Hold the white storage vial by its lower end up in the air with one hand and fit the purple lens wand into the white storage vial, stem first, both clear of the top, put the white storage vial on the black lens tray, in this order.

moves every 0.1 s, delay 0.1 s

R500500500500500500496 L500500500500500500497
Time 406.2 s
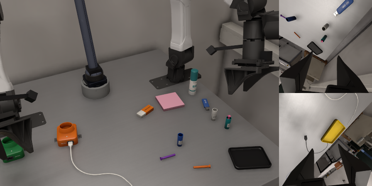C536 R433633370526583451592462486075 L574635434500591460575526560075

R507499497497495502500 L498503503502496503500
R518496493493488504496 L495508506505489508496
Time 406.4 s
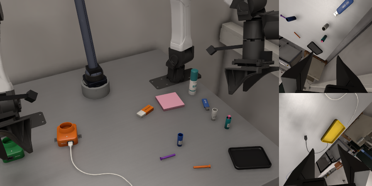C536 R433633370526583451592462486071 L574635435500591460575527560072

R532497494490478506500 L492510508507483512500
R546498498489468508496 L490511508508477516497
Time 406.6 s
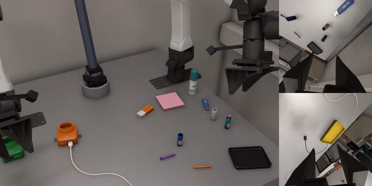C536 R435633371527583451592463490068 L574634434500592460574527562068

R554499502490462509500 L489512508509473519500
R558499505490458509496 L487513508510470522497
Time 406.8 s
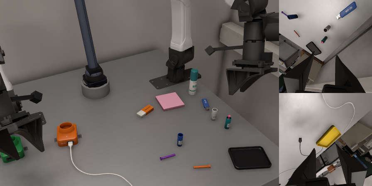C536 R443635373533583455594467509064 L573636435498593463564530571065

R561500508491455508500 L485513508510469523500
R563502513492454508496 L484513507510468524496
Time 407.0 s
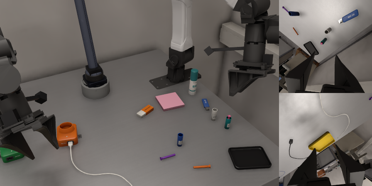C536 R449635374537584459593471523060 L573637436496593465555531577062

R561506518493453508500 L484513507510467524500
R558509522495452509496 L484513507510467524497
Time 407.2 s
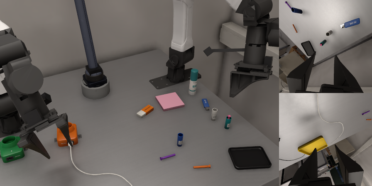C536 R457636377541585466587475543056 L572638436493594467542533585058

R555510522496452510500 L485513507511467524500
R554510521496452510496 L486512506511467524496
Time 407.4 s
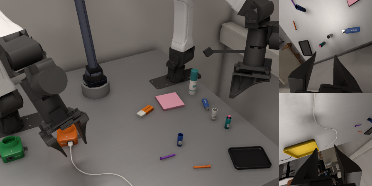C536 R465638381543586474577480561052 L571639437489595469527533591055

R553510520496452511500 L487512506511467524500
R552510522497452511496 L487511506510466524497
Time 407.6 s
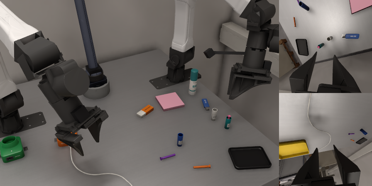C536 R475640384543589483560486579048 L570641438484595472508530595051

R549510523498451512500 L487511506510466524500
R547511523498451513496 L487510505510466524496
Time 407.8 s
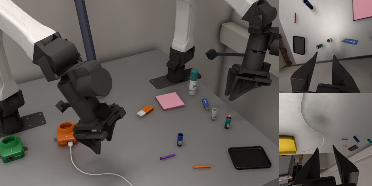C536 R483641386542590490543490590044 L569642439480594473492526596048

R545512522499451513500 L488510504510467524500
R542514523499451514496 L488509504510467523497
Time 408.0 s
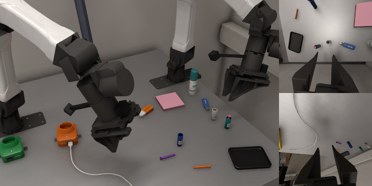C536 R491642389538592497524493597040 L568643439476593473477521595044

R542515522499451514500 L489509504509469522500
R542516521499452513496 L491509504509470521497
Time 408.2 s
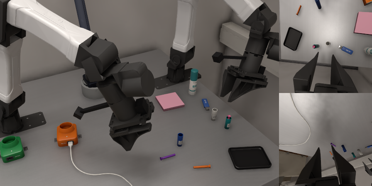C536 R496644391535594502509495599036 L567644440472592473466517593041

R545517518498456510500 L493509503507473519500
R547518514497461506496 L495510502506477516496
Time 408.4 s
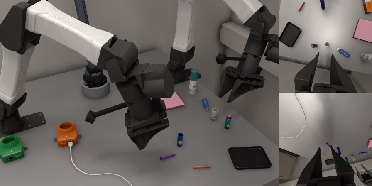C536 R504645393530595507489497599032 L567645440469591473454511588038

R540520511498469503500 L495509501504481513500
R529521509499477503500 L496508500503486510500
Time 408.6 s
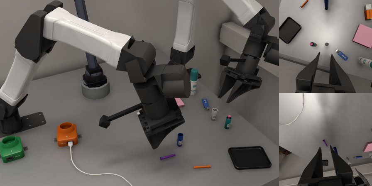C536 R512647394527596509472499596028 L566646441466590472445505583034

R516519508500484503500 L497505499
R507514506
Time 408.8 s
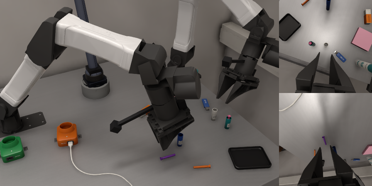C536 R517650395525596511461500592028 L565647441464589472439501580034

hold
L499503499
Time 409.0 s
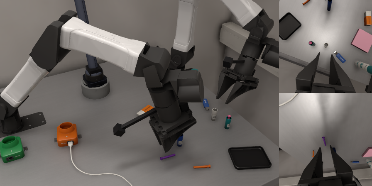C536 R517651396524596511459500591028 L566647441464589472439500579034

hold
R503505504501497501500
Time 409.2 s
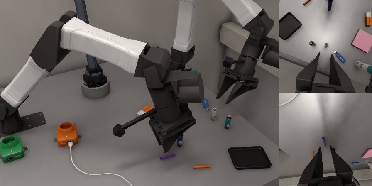C536 R517651396524597511458499591028 L566647441464589471438500579034

R502505504
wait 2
R505506502500499500500 L498506498
R510508498498502499500 L497509495499498502500
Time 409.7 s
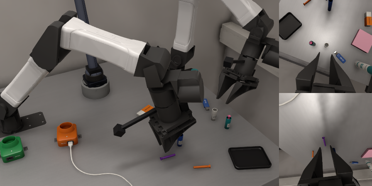C536 R517651396524597511458500591028 L566647441464589471438500578034

R513512497497503498500 L496513491
R515516496496504499500 L495516489
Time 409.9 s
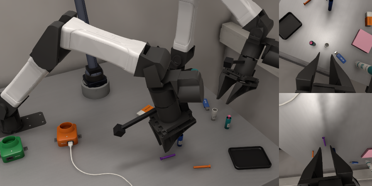C536 R517651395524597511458500591028 L566648441464589471438501578034

R516521496496504499500 L493519487
R516525498496504500500 L491521486500498502500
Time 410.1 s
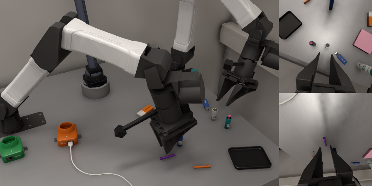C536 R519653395524597509459501591028 L565650440464589471438500578034

R513530500497503501500 L489523487
R507533502498503503500 L488523488501498503500
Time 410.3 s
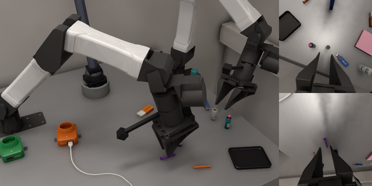C536 R520656395523597508460502592028 L564653438464589472438500578034

R503532503499502503500 L488523490501499503500
R500529503499502503500 L488521492501499503500
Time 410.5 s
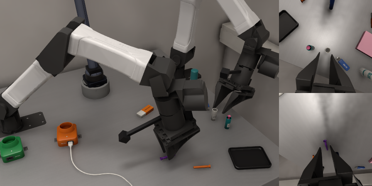C536 R520659395523597508461502592028 L562655437463589473438499578034

R498526502500502503500 L488519494501499503500
R496524502500501504500 L489516496
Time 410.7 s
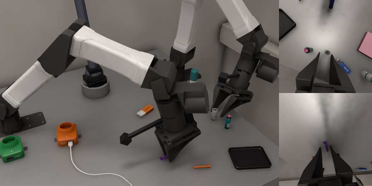C536 R521660395523597507461502592028 L561657437463589473438498578034

R495524502 L490513497500499503500
R495524502500501504500 L492510498500499504500
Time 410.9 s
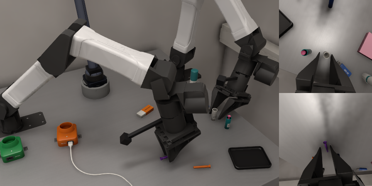C536 R521660395523597507461502592028 L560659436463589474438497578034

hold
hold
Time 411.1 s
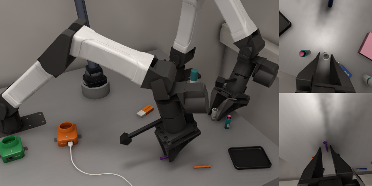C536 R521660395523597507461502592028 L559660436462589474438497578034

L494504499500499503500
hold
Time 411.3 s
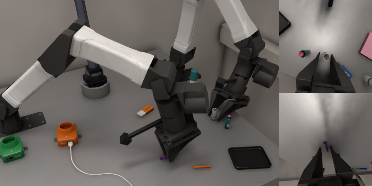C536 R521660395523597507461502592028 L559661436462589474438496578034

hold
R495514501499502505500
R495505501498502505500
R494505500498502506500
R493507500498502507500
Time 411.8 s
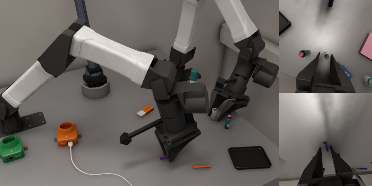C536 R521660395523597507462503592028 L559661436462589474438496578034

R493509500
R495510501
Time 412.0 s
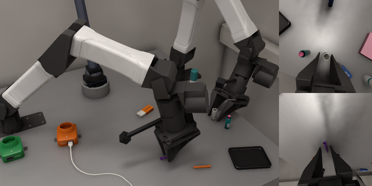C536 R520660395521598506462503593028 L559661436462589474438496578034

hold
R497510502499501504500
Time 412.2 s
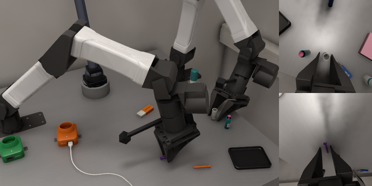C536 R520660395520598505463503593028 L559661436462589474438496578034

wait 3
R497510502499501504479 L495503499500499503479
hold
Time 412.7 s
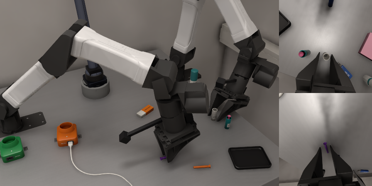C536 R520660395520598505463503593028 L559661436462589474438496578034

L496503498
hold
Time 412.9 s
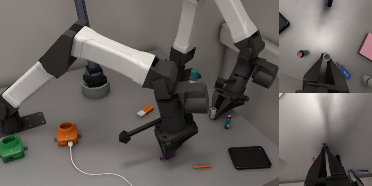C536 R519660395519598505463503593005 L559661437461589474438495578015

R498499504501503501500 L497498497
R498479508502505497497 L497489496499500501497
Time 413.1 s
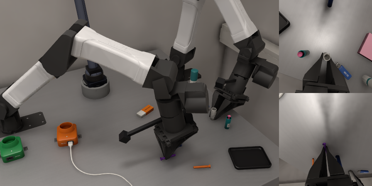C536 R519660395519598505463503593005 L559661436461589474438495578016

R499463511507512493500 L497482496
R503450512513521489500 L496476496499500502500
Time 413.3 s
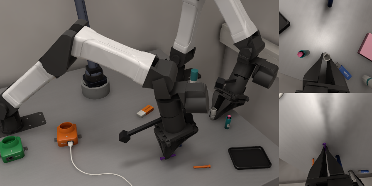C536 R519660395520598505465502594005 L558660437461588475438494578015

R506441512519529487507 L495469495498499502500
R507440511523535487500 L494465492496499503500
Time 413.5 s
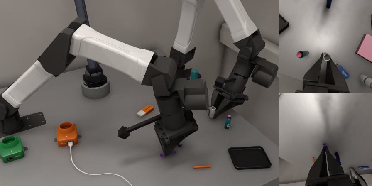C536 R519656396523597507471500596005 L558659437460588475438494578015

R505448508526539490500 L490463490495500504500
R502456507528541493500 L486463486493500506500
